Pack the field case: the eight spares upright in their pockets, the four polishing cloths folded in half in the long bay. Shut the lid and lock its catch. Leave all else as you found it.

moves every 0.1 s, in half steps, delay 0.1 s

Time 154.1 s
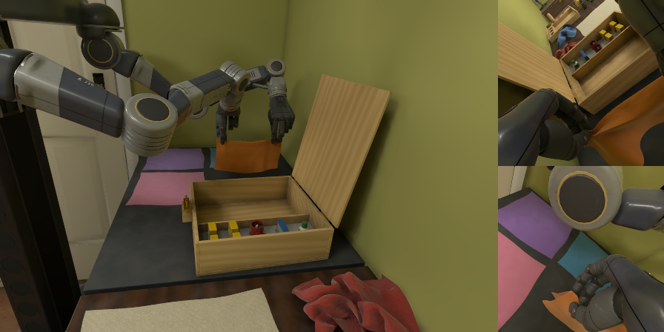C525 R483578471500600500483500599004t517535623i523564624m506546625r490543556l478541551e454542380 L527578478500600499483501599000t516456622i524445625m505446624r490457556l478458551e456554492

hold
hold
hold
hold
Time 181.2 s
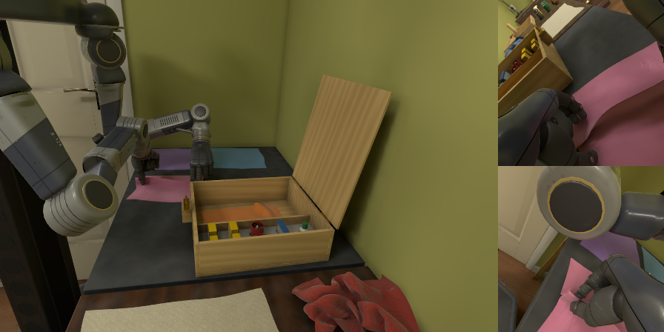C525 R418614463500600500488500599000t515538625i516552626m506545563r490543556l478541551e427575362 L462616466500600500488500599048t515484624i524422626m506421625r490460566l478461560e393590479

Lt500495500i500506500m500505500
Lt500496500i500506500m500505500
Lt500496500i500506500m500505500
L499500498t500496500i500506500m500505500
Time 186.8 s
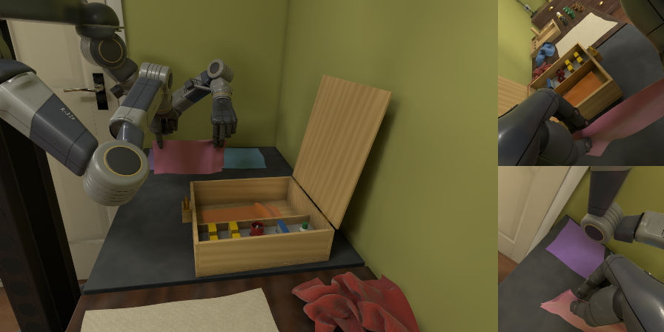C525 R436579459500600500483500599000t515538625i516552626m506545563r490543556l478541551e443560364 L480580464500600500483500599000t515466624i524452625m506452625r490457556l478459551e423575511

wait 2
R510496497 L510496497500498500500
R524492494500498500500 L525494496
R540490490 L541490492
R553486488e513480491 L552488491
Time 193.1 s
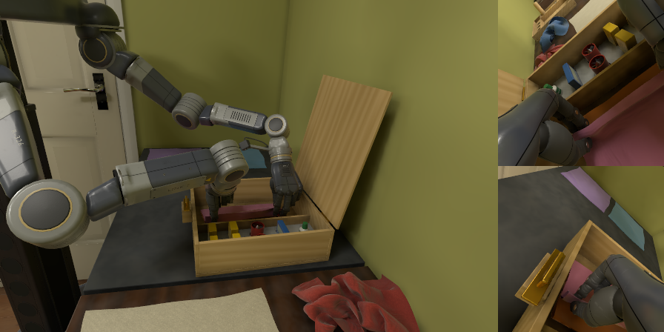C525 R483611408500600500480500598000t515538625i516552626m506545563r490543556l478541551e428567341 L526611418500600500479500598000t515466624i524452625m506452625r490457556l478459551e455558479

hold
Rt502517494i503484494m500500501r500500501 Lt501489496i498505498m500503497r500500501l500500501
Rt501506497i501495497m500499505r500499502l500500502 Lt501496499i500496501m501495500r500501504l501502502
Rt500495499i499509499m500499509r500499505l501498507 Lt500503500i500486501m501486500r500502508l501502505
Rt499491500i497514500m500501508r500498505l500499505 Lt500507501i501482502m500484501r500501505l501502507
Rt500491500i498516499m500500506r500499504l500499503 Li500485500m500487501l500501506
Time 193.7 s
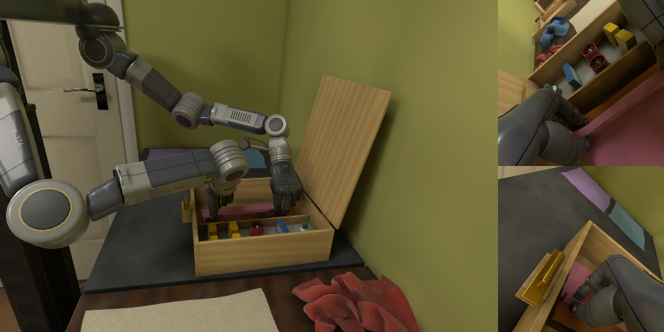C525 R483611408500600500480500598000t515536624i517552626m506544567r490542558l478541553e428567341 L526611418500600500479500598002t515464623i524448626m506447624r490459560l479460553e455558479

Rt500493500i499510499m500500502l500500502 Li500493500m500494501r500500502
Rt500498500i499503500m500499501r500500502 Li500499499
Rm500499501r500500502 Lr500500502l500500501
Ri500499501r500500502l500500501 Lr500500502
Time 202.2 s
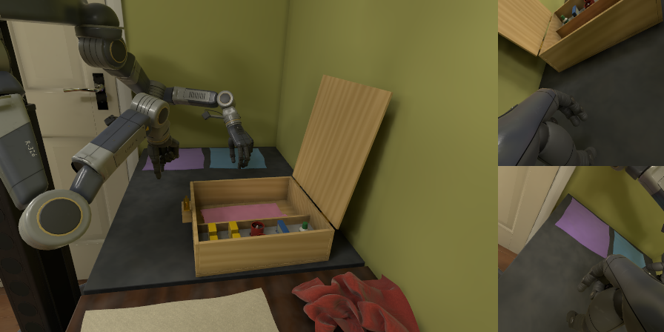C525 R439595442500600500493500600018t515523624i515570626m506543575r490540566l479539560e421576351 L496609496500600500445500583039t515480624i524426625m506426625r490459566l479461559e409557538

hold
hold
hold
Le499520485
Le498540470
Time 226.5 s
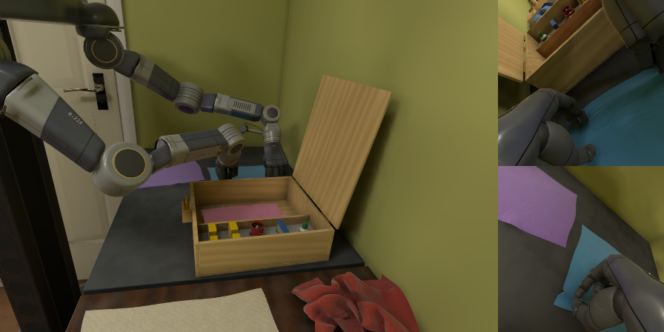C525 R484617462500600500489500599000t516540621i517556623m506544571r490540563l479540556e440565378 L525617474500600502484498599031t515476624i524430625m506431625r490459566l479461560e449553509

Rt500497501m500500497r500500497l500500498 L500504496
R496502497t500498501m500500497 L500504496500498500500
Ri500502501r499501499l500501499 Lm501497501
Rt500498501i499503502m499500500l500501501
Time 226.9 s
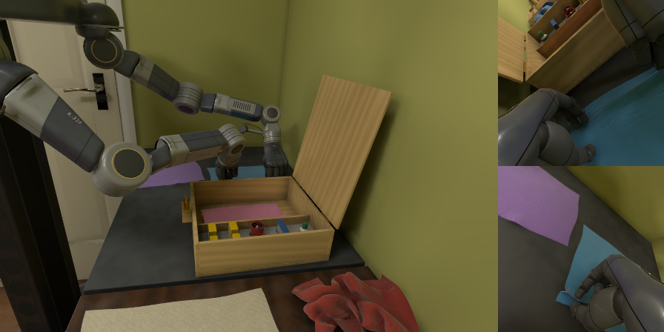C525 R484617461500600500488500599000t515537623i516556623m507544567r491540559l479540554e440565377 L525617473500600502483498599030t515476624i524431625m506431625r490459566l479461560e449553509

Rm500500501r500501501l500500501 Lt500504500i500490500m501492500
Rt500491502i499509502m500500502r500500502l500500502 L498502496t500512500i499480500m500482500
Rt500480502i499521502m500501503r500500504 Lt500516500i499473499m500475499
Rt500473501i499528501m500501504r500500504l500500502 L498500496i498475498m500478499
R499500498t499474500i499527500r500500504 Li499481497m500484498
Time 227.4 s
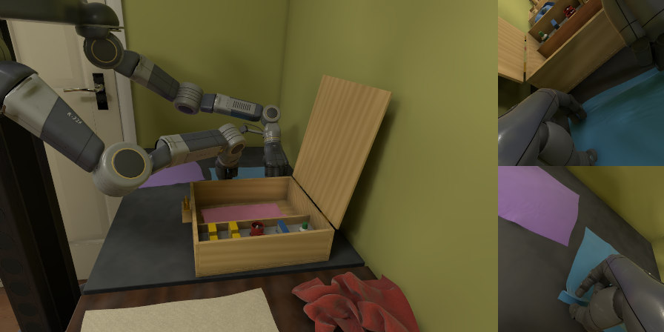C525 R484617461500600500488500599006t516531624i516561625m506544569r490540562l478540555e440565377 L525616473500600502483498598053t515485625i523418626m507417625r490459566l479461560e449554509

R497496499t499479498i499524499m500500502r500500502l500500502 L499494498i500495499
R495486503t500492499i500519498m500499503r500500502 L498486501499500498500i501509502m499496500
R496474505502498499500t500499500i500507499l500500502 L497478506497500499500i501513502m500506501
R496470509502496499500t500503500i500497500 L494474510m500511502
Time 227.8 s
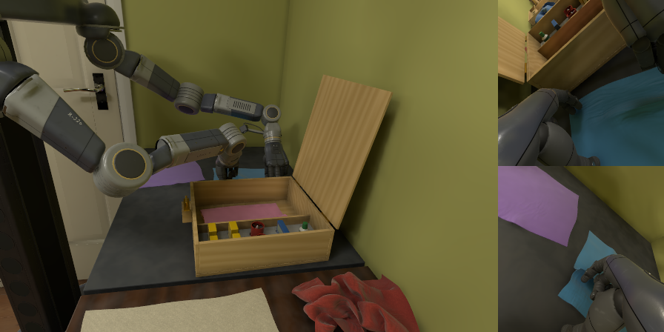C525 R484616461500600500488500599048t515504624i515591625m506544572r490540565l478540558e440565377 L525616473500600502483498599075t515493624i523403624m506402623r490459566l479461560e449554510

R493478517500496500500i500493501 L495480516
R492488527500496500500t500502500i500494501l501499501e512482519 L496490522499498498500i500502500m500506501
R491494530500496500500 L496496527
R489498531500496500500 L495498525498498501500m500501500
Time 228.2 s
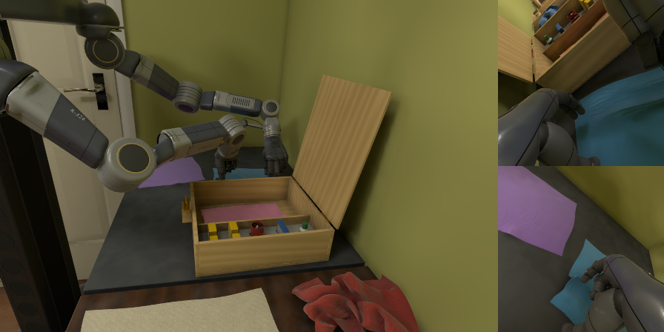C525 R483611465500600500485500599043t515507624i515587625m506543574r490541566l478540559e442562380 L525612477501600501482499598065t515493624i523413625m506413625r490459566l479461560e448553513

R489498531502496499500 L495496525498498501500
R489498531502496499500 L493496526
R489498531 L493498526500498500500
R489500531500496500500 L495500525
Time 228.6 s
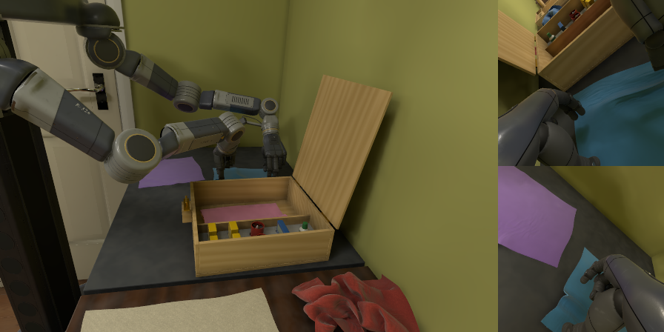C525 R481611472500600501482499598042t515508624i515586625m506543574r490540566l479539560e443560385 L524612483500600499481501598064t515492625i523414625m506414625r490459566l479461560e446553515

R491508525 L496504522499498498500
R492514520502498499500 L497512515e502494504
R494518510 L497516506e505496497
R498516501 L498514501
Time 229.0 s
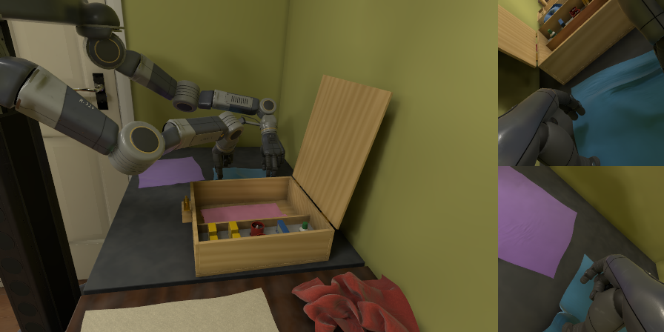C525 R479613478500600501480499598042t515508624i515586625m506543574r490540566l479539560e443558391 L524613488501600499480501598064t515492625i523414625m506414625r490459566l479461560e446553516

R498510496
L496502497
hold
hold
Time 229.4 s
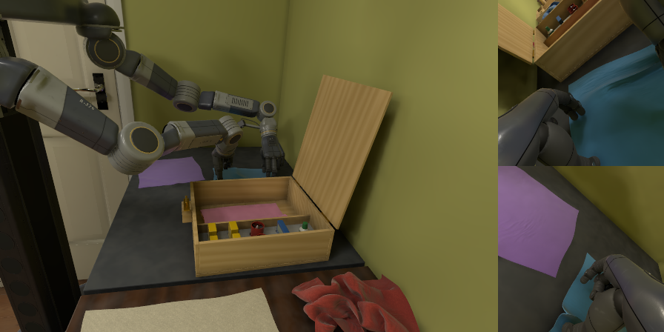C525 R479616479500600501480499598042t515508624i515586625m506543574r490540566l479539560e442559392 L524615488501600499480501598064t515492625i523414625m506414625r490459566l479461560e446553515

hold
hold
hold
R497498499 L496496497
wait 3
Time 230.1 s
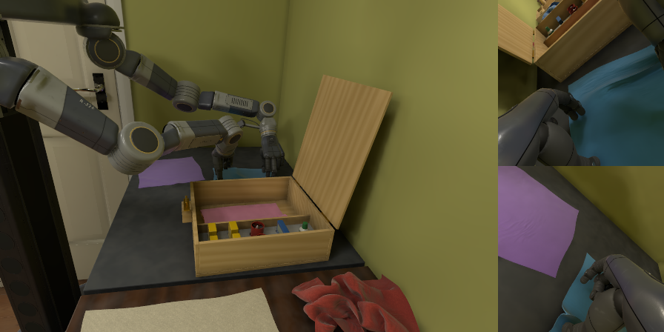C525 R479616479500600501480499598042t515508624i515586625m506543574r490540566l479539560e442558392 L524615488501600499480501598064t515492625i523414625m506414625r490459566l479461560e446553515

R500498496 L499498494500502500500
R501498493 L501496488500504500500
R502498490 L504496482500508500500
R502500490 L504496478500510500500
R500504491 L505496475500510500500
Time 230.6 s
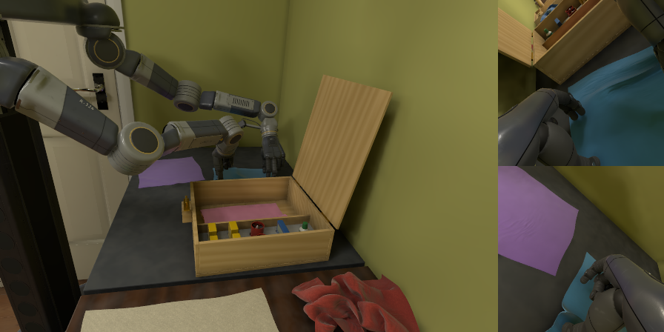C525 R480616478500600501480499598042t515508624i515586625m506543574r490540566l479539560e442559391 L524615486501600499483501599064t515492625i523414625m506414625r490459566l479461560e448552514

R500506491501500502500 L504496478500510500500
R500506496 L501496481500508500500
R499504498 L500496487502506499500
hold
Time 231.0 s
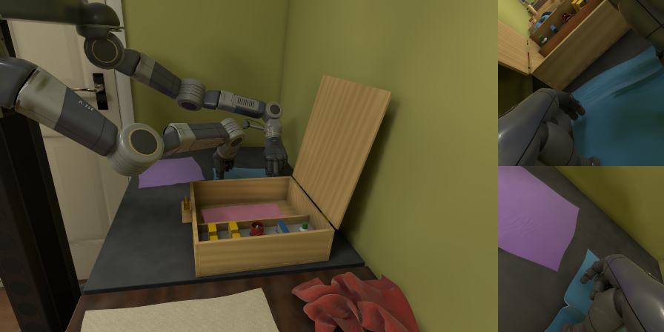C525 R481617477499600501480498598042t515507624i515586625m506543574r490540566l479539560e442559391 L526615482500600498490502599064t515492625i523414625m506414625r490459566l479461560e451550510

R496502497 L498498496
hold
hold
Rt499496500i500504500
R497502495t499485500i500512500
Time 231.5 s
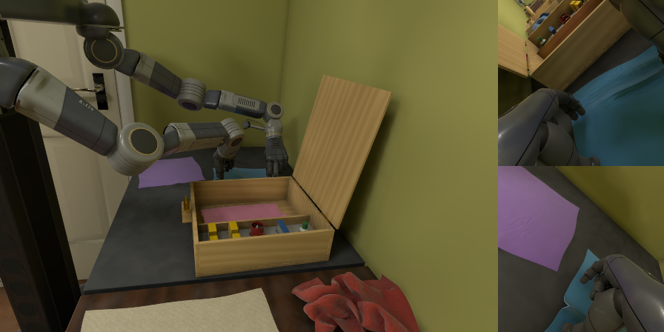C525 R481617477499600501480499598042t515507624i515586625m506543574r490540566l479539560e442559391 L526615481501600499491501600064t515492625i523414625m506414625r490459566l479461560e452550509

R498504492t499475497i500519499
R499504489t500474494
R498504488t501480493
R498500488t501490495
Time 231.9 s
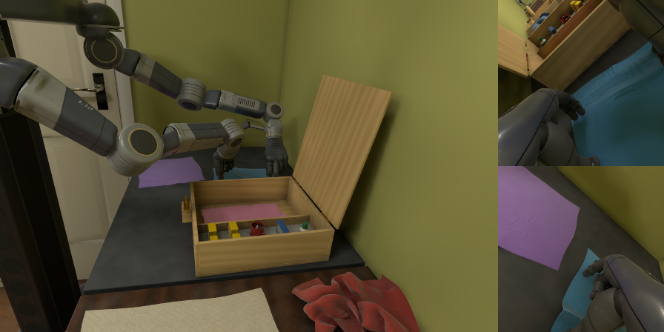C525 R481617476499600501480499598071t514487623i515603624m506543574r490540566l479539560e442559390 L526615481501600499491501600064t515492625i523414625m506414625r490459566l479461560e452550509

R499498489t500504502
R500498491t500509504
R498498492t500509504
R498498492t500505502
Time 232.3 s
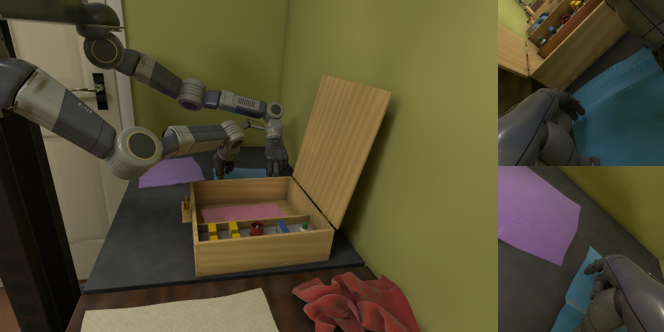C525 R481618474499600501480498598076t515483621i515606623m506543574r490540566l479539560e442560389 L526615481501600499491501600064t515492625i523414625m506414625r490459566l479461560e452550509

R500500491t500504502
R500500491
R498500492t500503501
R499502494
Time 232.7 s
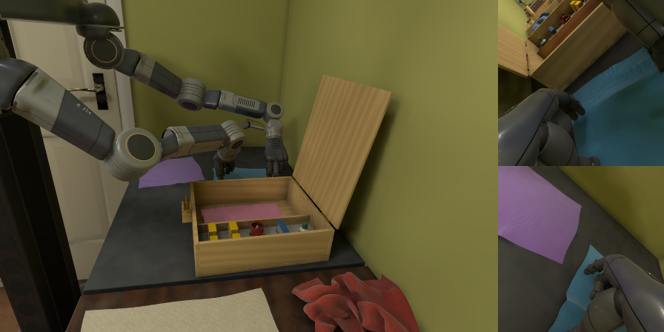C525 R481617472499600501480499598072t515488623i515606623m506543574r490540566l479539560e442561387 L526615481501600499491501600064t515492625i523414625m506414625r490459566l479461560e452550509

Rt501501500
hold
hold
hold
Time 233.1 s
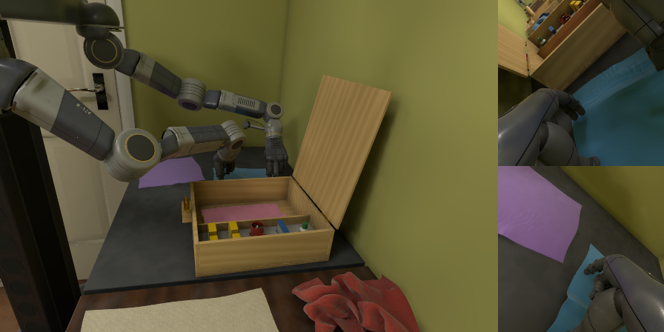C525 R481617472500600501480499598070t515489623i515606623m506543574r490540566l479539560e442561387 L526615481501600499491501600064t515492625i523414625m506414625r490459566l479461560e452550509

R496500497t501500500
hold
hold
Rt501499500
hold
hold
Rt501499499
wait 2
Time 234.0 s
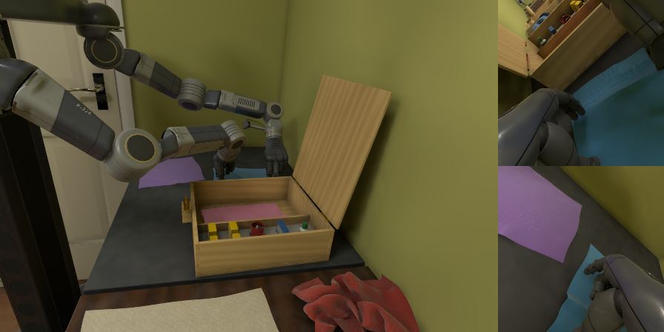C525 R481617472500600501480499598070t515489623i515606623m506543574r490540566l479539560e442561387 L526615481501600499491501600064t515492625i523414625m506414625r490459566l479461560e452550509

R496500497502500499500
Rt502500500
Rt502502500
Rt502503501
Rt502503501
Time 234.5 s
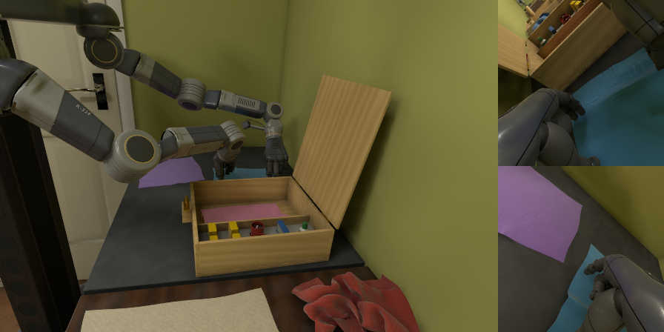C525 R481617472500600501479499598070t515489622i515606623m506543574r490540566l479539560e441561387 L526615481501600499491501600064t515492625i523414625m506414625r490459566l479461560e452550509

Rt502503501
R497500499
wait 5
R497482499t501502500
R498468501
R498474501t499499501
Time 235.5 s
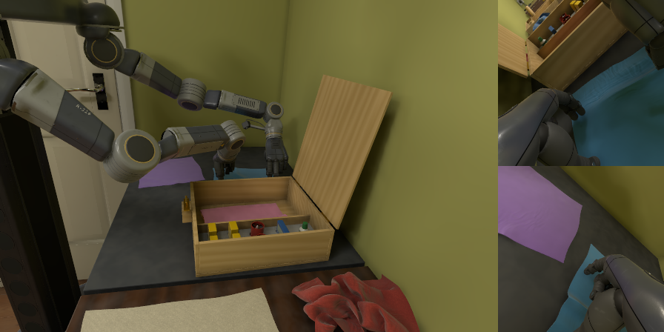C525 R481616472500600501479499598068t517491623i515606623m506543574r490540566l479539560e442561386 L526615481501600499491501600064t515492625i523414625m506414625r490459566l479461560e452550509

Rt498497500
hold
Rt499498500
hold
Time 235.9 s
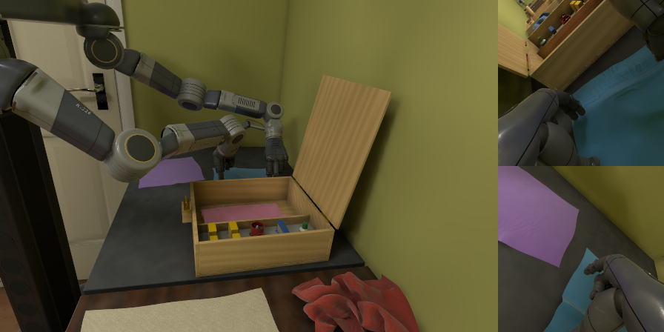C525 R481613472500600502479498598070t515489623i515606623m506543574r490540566l479539560e442560386 L526615481501600499491501600064t515492625i523414625m506414625r490459566l479461560e452550509

hold
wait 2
R498498501500502500500t500512501i500486502
R498498505500504500500t500517501i500482502
R498496513500506500500t500515501 L497498499500502500500
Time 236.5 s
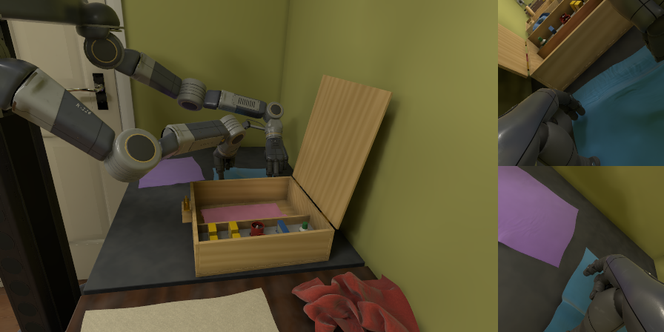C525 R481613472500600502481498598062t515494624i515598625m506543574r490540566l479539560e442560386 L526615481501600499491501600064t515492625i523414625m506414625r490459566l479461560e452550509

R497496515500508500500t500506500i500494500
R498498517500508500500t500503500i500497500
R496498518500508500500i500499500
R496498518499510498500 L496498497500502500500
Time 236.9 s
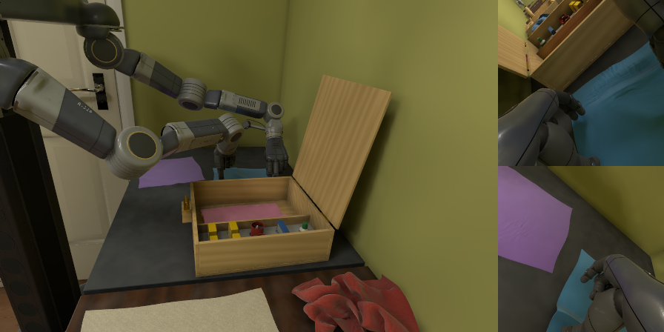C525 R481613476499600502486498599046t515504624i515587625m506543574r490540566l479539560e442560388 L526615481501600499492501600064t515492625i523414625m506414625r490459566l479461560e452549508

R497500515499508498500i500501500
R498502513500506500500
R498506510500506500500 L497500499
R497510506
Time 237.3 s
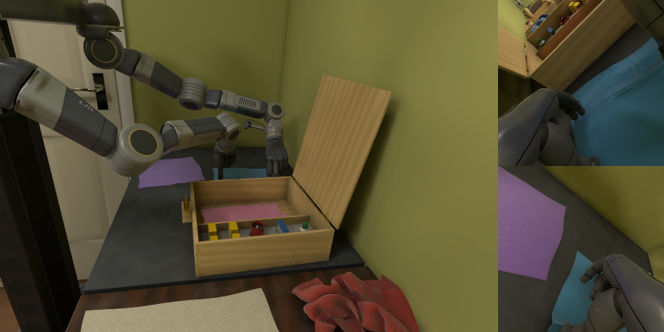C525 R481613480500600501492499600045t515505624i515588625m506543574r490540566l479539560e442559391 L526615481501600499493501600064t515492625i523414625m506414625r490459566l479461560e453549508

R496510500
L496498497
hold
hold
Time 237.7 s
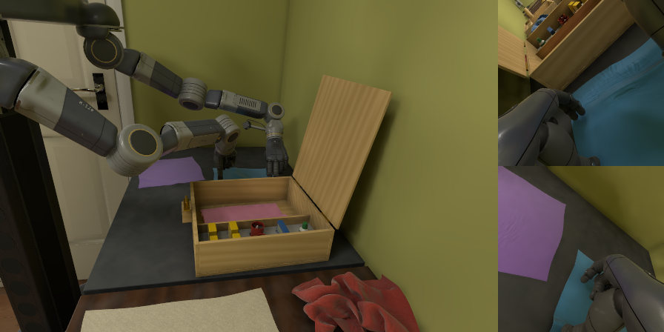C525 R481615480500600501493499600045t515505624i515588625m506543574r490540566l479539560e441560391 L526615481501600499493501600064t515492625i523414625m506414625r490459566l479461560e453549508

R497504499 L496502497
R497508499 L496506497
R497508499 L496506497
R499506498 L497506499
R499504498
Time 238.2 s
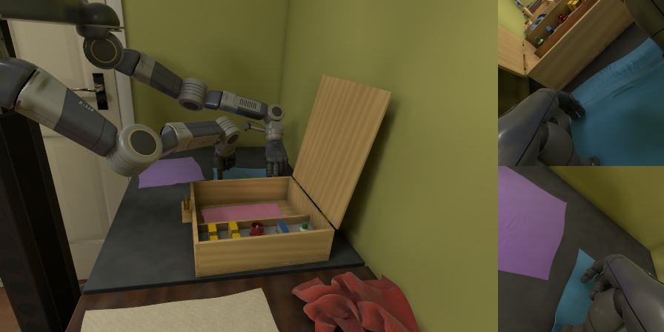C525 R481617480500600501493499600045t515505624i515588625m506543574r490540566l479539560e441560392 L526617481500600499493501600064t515492624i523414625m506414625r490459566l479461560e453549507

Rt500501500
hold
hold
Rt500506500i500495500 Lt500495500i500505500m500505500
hold
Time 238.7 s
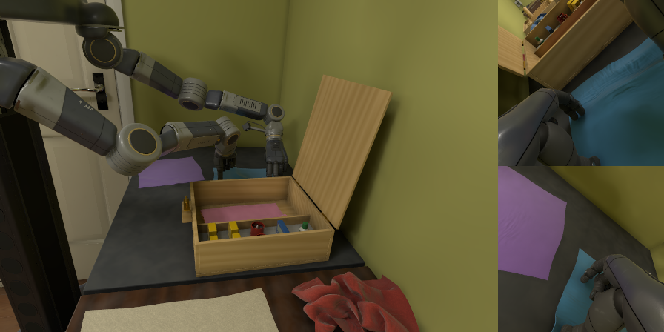C525 R481617481500600501493499600046t516505624i515588625m506543574r490540566l479539560e441560392 L526617481501600499493501600064t515493624i523414625m507414625r490459566l479461560e454549507

R496504497i500495500 L496504500i500505500
Rt499506500i500495500 Li500505500m500505500
Rt500502500i500495500 Li500505500m500505500
Ri500495500 Lt500495500i500505500m500505500
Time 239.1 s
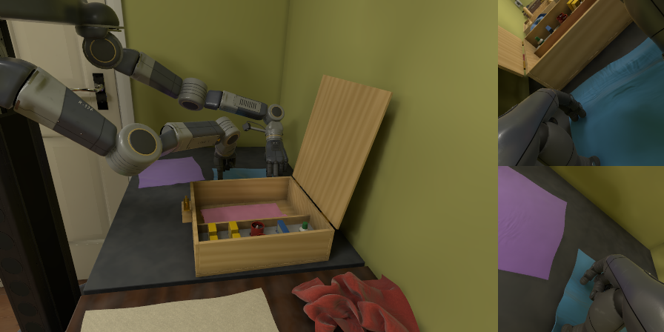C525 R481617480500600500493500600043t515506624i515584625m506543574r490540566l479539560e441560392 L526617481501600499493501600059t515492624i523420625m507417625r490459566l479461560e453549507

Ri500495500 Li500505500m500505500
Ri500495500 Li500505500m500505500
R498504496i500495500 Lt500499500i500505500m500505500
Ri500495500 Li500505500m500505500
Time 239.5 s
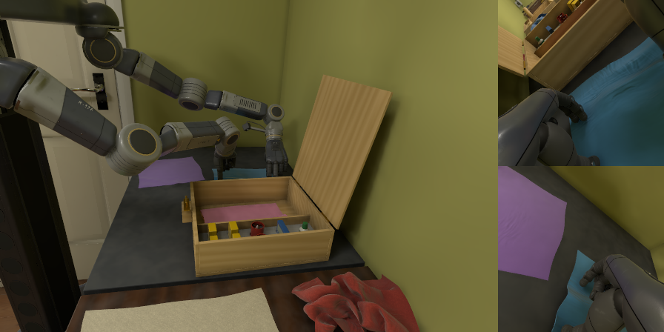C525 R481617481500600501493499600042t515505624i515580625m506543574r490540566l479539560e441560392 L526617481501600499493501600054t515492624i523426625m507419626r490459566l479461560e453549507

Ri501495500 Li500505500m500506500
Ri500495500 Li500505500
Ri500495500 Li500505500m500501499
Ri500495500 Li500505500
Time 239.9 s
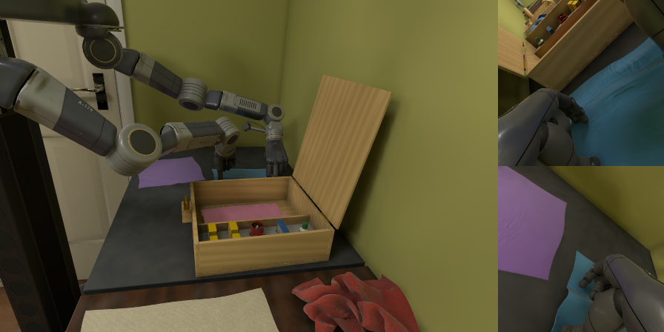C525 R481617481500600501493499600040t516505624i515577626m506543574r490540566l479539560e441560392 L526617481501600499493501600052t515493624i523432625m507421626r490459566l479461560e453549507

Ri500494500 Li500505500
Li500506500
Ri501493500 Lt500497500i500502499
Ri501492499 Lt500491500i500505499m500503500r500500499l500500499
Lt501485499i499508497m499507499r500500497l500500497
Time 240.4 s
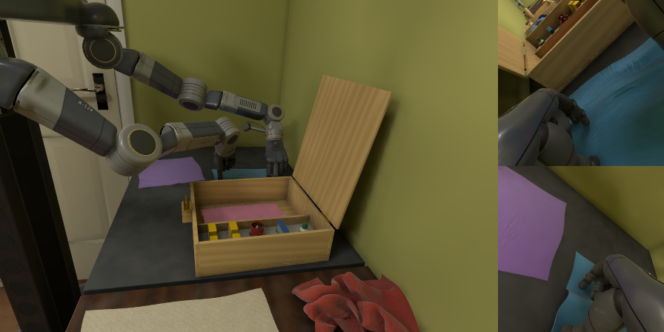C525 R481617481500600501493499600038t515505624i515575626m506543574r490540566l479539560e441560392 L526617481501600498493502600048t515491624i524435626m507421625r490459566l479461560e454549507

Ri500492499 Lt501481498i499510497m499508498l501500497
Lt501482498i499510498m500508499r500500497
Ri500496500 Lt501484498i500506499m500506499r500500497l501499498
Ri500495500 Lt501487498i500505500m500505500l501500498
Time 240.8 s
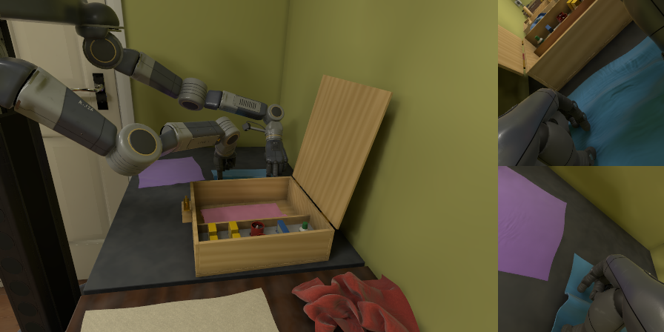C525 R481617481500600501493499600036t515505624i515569625m506543574r490540566l479539560e441560392 L526617482501600499493501600026t515479624i523445623m506430623r490460563l479461557e453549507

Ri500495500 Lt501489498i499505499m500505499r500500497l500500498
Ri501494500 Lt501490498i499505499m500505499r500500497l500500498
Ri501493500 Lt501492499i499505500m500505500l500500498
Ri501492499 Lt501493499i500504500m500504500r500499497l500499498
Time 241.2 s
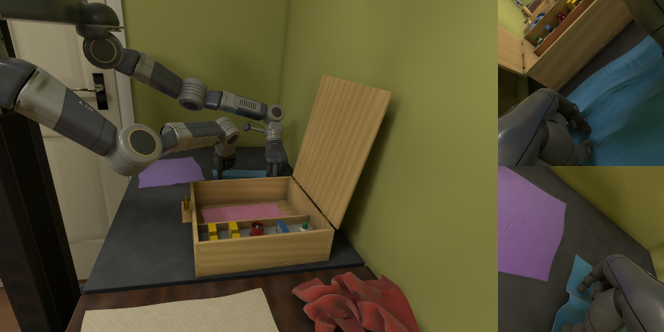C525 R481617481500600502493498600034t515506624i515568626m506543574r490540566l479539560e441560392 L526617481501600499493501600010t516468622i522451622m506436623r491460559l479460554e453549507

Ri501491499 Lt500493499i500504500m500504500l500499498
Ri501490499 Lt500492498i500506499m500505500
Ri501491499 Li499506499r499499499l500499499
Ri501490499 Lt501491498i499506498m500504500r499499499l500499499
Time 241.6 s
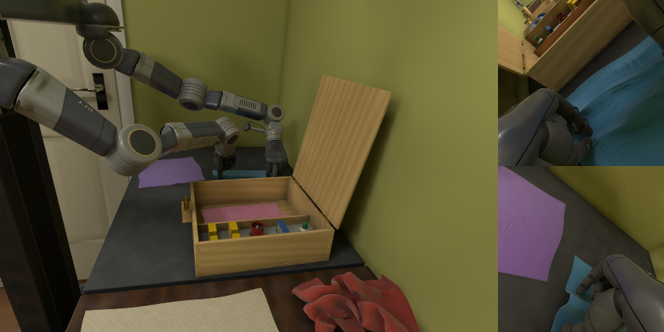C525 R481617481500600502493498600031t515507624i515564627m506543574r490540566l479539560e441560392 L526617481501600499493501600002t515465622i523454624m506442623r491459557l479459552e453549507

Ri501489499 Li498506498m500504500
Ri501489499 Lt502493498r500499499
Ri502488497 Lt502492498m500503499
Rt500505501i502490498 Lm500503499
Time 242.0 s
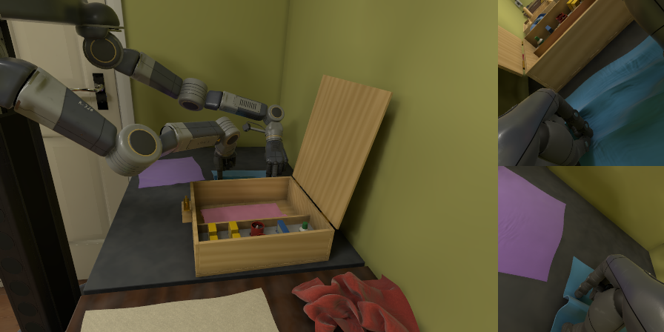C525 R481617481500600502493498600028t515507624i516558627m506543574r490540566l479539560e441560392 L526617481501600499493501600000t514462622i523455624m506446623r490458556l478458551e453549507

Rt500511500i502489497m500500499r500500499l500500499 Lt502492498
Rt500519499i502488495m500500497r500500497l500500497 Lt502492498
Rt500522497i502485493 Lm500501500
Rt500522497m500500497r500500497 Lt502492497
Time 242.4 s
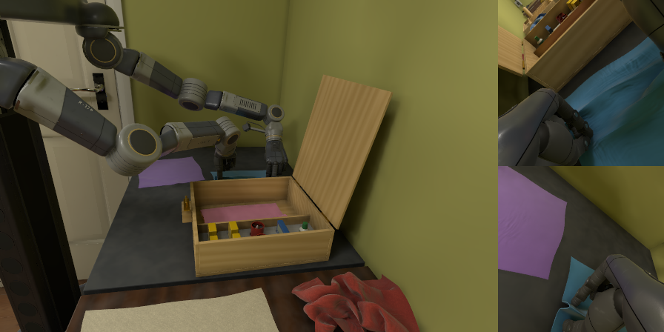C525 R481617480500600500493500600014t516513624i519541622m506544572r490540564l479539558e441560392 L526617481501600499493501600000t514461622i523455624m506449622r490457556l478458551e453549507

Rt501518497i501494497m500500497r500500497l501501498
Rt501515497m500500497r500500497l501501498 Lm500501500
Rm500500497r500500497l501501498 Lt503492498
Rt501516497m500500497r500500497l500500498
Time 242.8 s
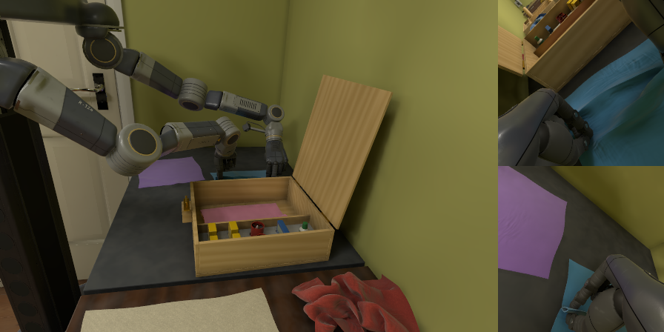C525 R481617480500600500493500600003t515521624i519536620m506544569r490540561l479540555e441560392 L526617481501600499493501600000t514461622i523455624m506449622r490457556l478458551e453549507

Rt501516497m500500497l500500498
Rt501517497m500500497r500501497l500500498 Lt503491497
Rm500500497l500501498
Rt501517497m500501498
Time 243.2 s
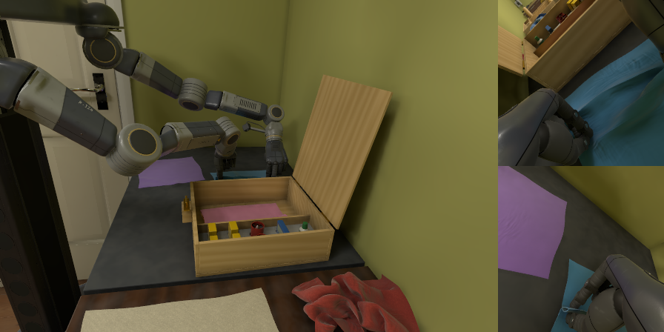C525 R481617480500600500493500600003t515522624i519537620m506544565r490541558l479540553e441560392 L526617481501600499493501600000t514461622i523455624m506449622r490457556l478458551e453549507

Rm500501498r499501499l500501499 L497498499t502495498i500502499m500498500
R496500500t501517496m500501499r499501499l500501499e504496495 L497496499t502510502i503485504m500484504r500501502l501502502
R496496502 L497492499t501527503i502467503m501474504r500502505l500501504
R498490501r500501499 L496486497t501533502i502461501m500471502r500502509l500502505
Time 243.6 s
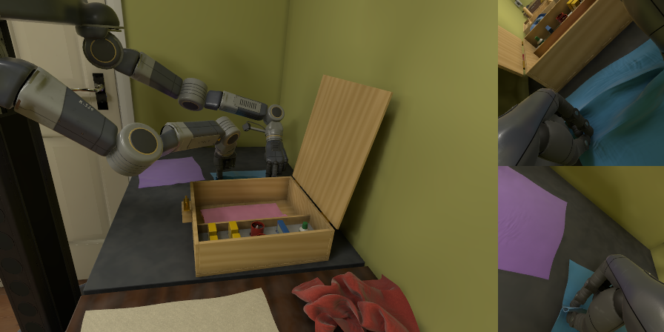C525 R481617480500600500493500600003t515523624i519538621m506545563r490542557l478542551e441559392 L526617481500600499493501600003t515464623i524450625m506441625r490458557l479459552e453549507

R497486499500500500500 L496484497i499468499m500477500l500501504
R496482497 L496484497i498481497
R496482497t502516497 L498482496502500499500i498494499r500500502l500500502
R497484499500498500500r500501500 L496484497
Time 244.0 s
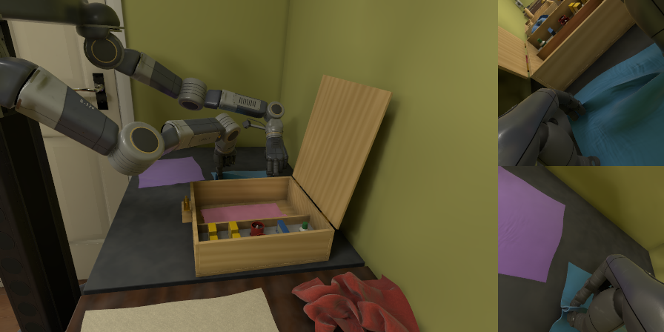C525 R481614481500600500493500600002t515524624i519538621m506545563r490542556l478542551e442559391 L526614481501600499493501600065t515493624i524412625m506414626r490460565l478461557e453549508

R496486502 L495484498i500501500l500500502
R496486502500498500500 L493486499i500501500
R496484500 L492486497
R496484500500498500500 L491486496500498500500l501500501
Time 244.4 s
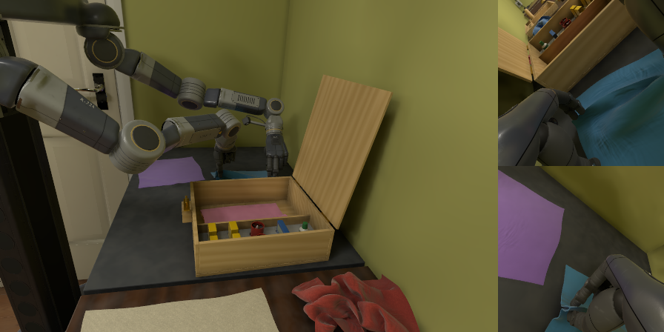C525 R481611481500600500492500600002t514524624i519539621m506545563r490543556l478542551e443558391 L525611481501600500493500600067t515494624i523412625m506413626r490460566l478461559e452549510

R496486497 L492486497
R497486499500498500500 L492486497
R497486499 L494486497
R496488500 L495490498500498500500
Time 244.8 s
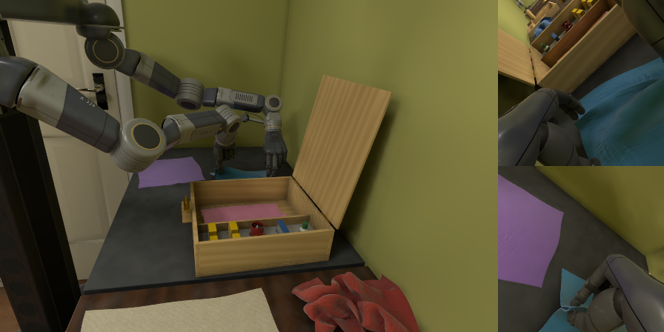C525 R481608481500600500490500600002t514525624i519539621m506545563r490543556l478542551e443557391 L524608481501600500492500600067t515494624i523413625m506413626r490460566l479461559e450550512

R497492499 L495492498
hold
hold
hold
L497502495t500507500i500493500m500492499e504492500
